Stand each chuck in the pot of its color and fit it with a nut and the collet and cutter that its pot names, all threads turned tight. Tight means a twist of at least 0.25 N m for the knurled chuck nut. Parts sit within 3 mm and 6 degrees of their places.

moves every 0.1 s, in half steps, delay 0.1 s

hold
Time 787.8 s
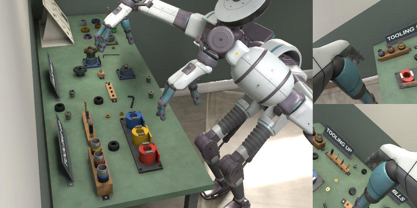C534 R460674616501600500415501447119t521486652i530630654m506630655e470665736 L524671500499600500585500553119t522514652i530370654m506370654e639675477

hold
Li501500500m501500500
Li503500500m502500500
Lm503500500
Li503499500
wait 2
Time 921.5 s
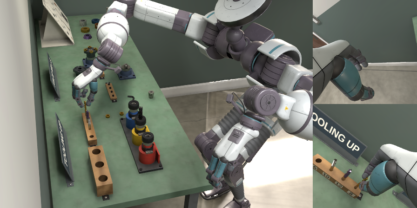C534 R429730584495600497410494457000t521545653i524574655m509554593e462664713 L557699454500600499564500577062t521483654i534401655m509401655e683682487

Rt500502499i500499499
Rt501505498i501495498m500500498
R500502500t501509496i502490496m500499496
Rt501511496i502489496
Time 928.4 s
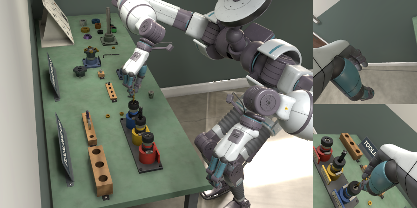C534 R481704575496600496436494424000t521546653i524573654m509554579e464653708 L557699454500600499564500577062t521483654i534401655m509401655e683682487

R453440496500514500500t501491500i499507500m500500502e509472499
R424478494500520500500t501487500i499511500m500500505e503490499
R401524491500520500500t501488500i499510500m500500510e494514498
R393558490500520500500t500493500i499506500e489530496
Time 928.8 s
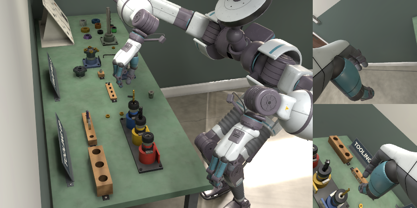C534 R470696574496600496428494431011t522536653i523581654m509554582e465649708 L558699454500600499564501577062t521483654i534401655m509401655e683682487

R393564490499522502500m499500508
R399568492499522502500m499500503
R401568492499522502500m500500503
R409568493499520502500
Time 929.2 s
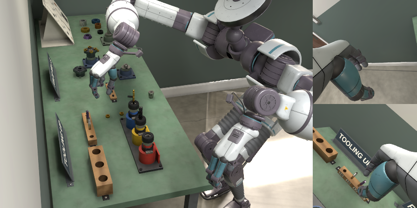C534 R445711572496600497417495444018t522532653i523585654m508554591e462658705 L557699454500600499564500577062t521483654i534401655m509401655e683682487

R422566493499518502500e491526484
R446554496m500500501
R472536496499506502500
R490518499
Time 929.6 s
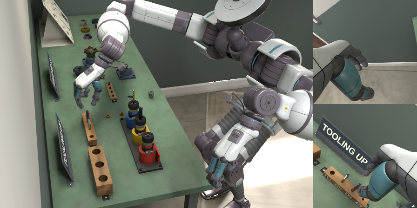C534 R432722571495600498413495452018t522531653i523585654m509554592e461663702 L557699454500600499564500577062t521483654i534401655m509401655e683681487

hold
hold
hold
R501508503t500501500
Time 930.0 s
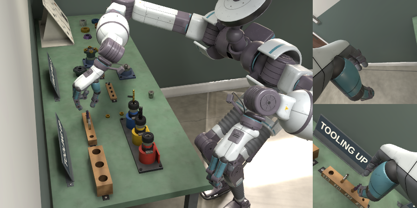C534 R432723571495600497412494452018t522531653i523585654m509554593e461663702 L557699454500600499564500577062t521483654i534401655m509401655e683681487

R500518506t500505500i501496500
R501528504
R499532502
R500534500t500504500i500497500
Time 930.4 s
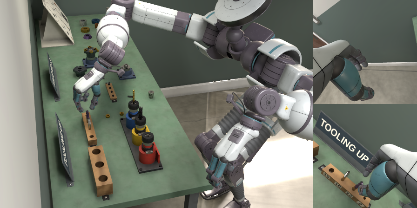C534 R432727572495600497413494452012t522536653i523582654m509554593e460665703 L557699454500600499564500577062t521483654i534401655m509401655e683681487

R500534500i500497500
R500526500t500503500i500497500
R500518500t499504500i500497500
Ri500497500
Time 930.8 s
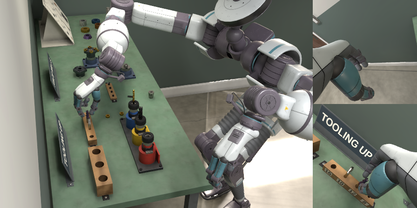C534 R432734572495600498412494452006t522540653i524579655m509554593e460669702 L557699454500600499564500577062t521483654i534401655m509401655e683681487

Rt499504500i500497500
R500500500t500504500i500496500
Rt500504500
Rt500504500i500496500
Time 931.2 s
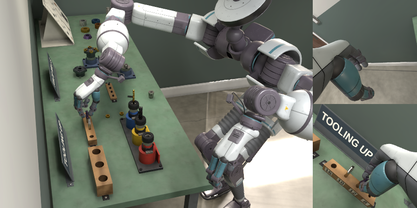C534 R432734572495600498413494452001t521543653i524575655m509554593e460669702 L557699454500600499564500577062t521483654i534401655m509401655e683681487

Rt500499500i500498500
Rt501503499i501497499
Rt501508497i501493497m500500497
Rt502513496i502490497m500499496
